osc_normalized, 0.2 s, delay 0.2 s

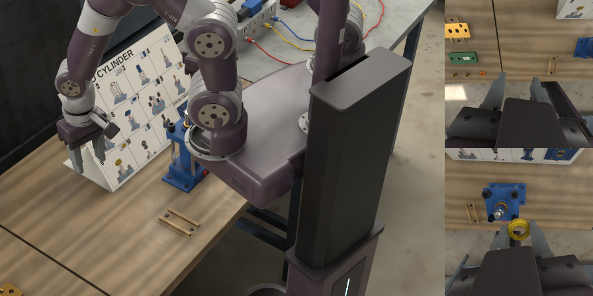R 318 1 262, -1 0 -100, 40 -92 0, 39. L 256 384 303, 0 0 -100, -1 -100 0, 46. Base. Camera -728 900 1321, 54 -50 -67, -68 -73 0

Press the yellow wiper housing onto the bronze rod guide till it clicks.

[0.000, 0.000, 0.000, 0.000, 0.000, 0.000, 0.38, 0.000, 0.000, 0.000, 0.000, 0.000, 0.000, 0.01, -0.033, 0.138, -0.180]
